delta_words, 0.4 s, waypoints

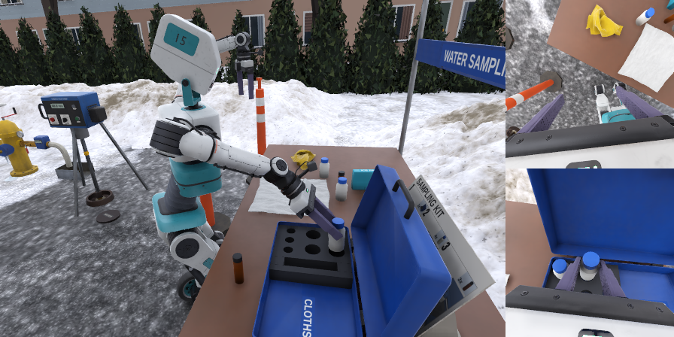R 223 540 723, 69 70 -18, -25 0 -97, 44. L -48 282 1528, 0 100 0, 39 0 -92, 128. Base. Camera 667, -2 42 91, 100 5 0

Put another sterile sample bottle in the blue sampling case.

R down 10 close 5 L right 0 B500500500
